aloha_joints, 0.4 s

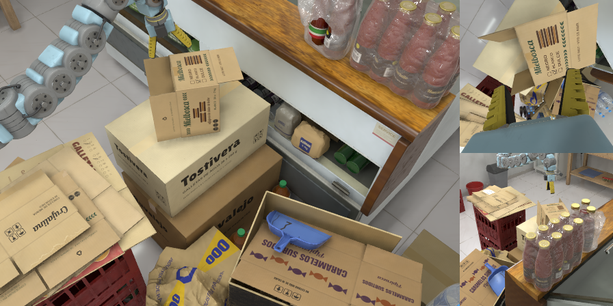R joints -43 35 -25 6 4 -38 -51, 233 696 1048, 11 18 -98, 53 82 21, 92. Torso joints 131. Camera 1146 54 1957, -43 43 -80, 70 72 1
[-0.746, 0.606, -0.443, 0.109, 0.072, -0.664, -0.895, 1.00, 0.131]

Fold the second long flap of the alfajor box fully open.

done
